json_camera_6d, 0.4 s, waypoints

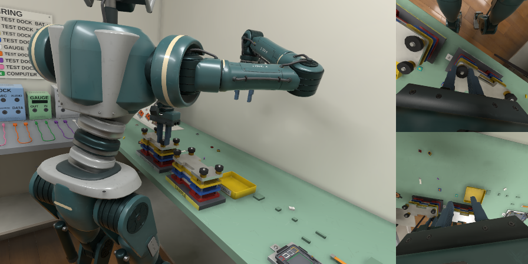R 171 -130 961, -11 95 30, 86 24 -44, 40. L -132 33 967, -11 95 29, -83 -25 50, 26. Base. Camera 1269, 11 -95 -29
{"right": {"position": [0.171, -0.130, 0.961], "rotation": [0.489, -0.206, 0.847, 0.865, 0.240, -0.441], "gripper": 0.040}, "left": {"position": [-0.132, 0.033, 0.967], "rotation": [-0.551, 0.188, -0.813, -0.828, -0.248, 0.504], "gripper": 0.026}, "base": [0.000, 0.000, 0.000]}

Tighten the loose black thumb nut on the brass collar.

{"right": {"position": [0.170, -0.130, 0.961], "rotation": [0.489, -0.206, 0.847, 0.865, 0.239, -0.441], "gripper": 0.040}, "left": {"position": [-0.133, 0.033, 0.967], "rotation": [-0.987, -0.065, -0.145, -0.119, -0.301, 0.946], "gripper": 0.000}, "base": [0.000, 0.000, 0.000]}
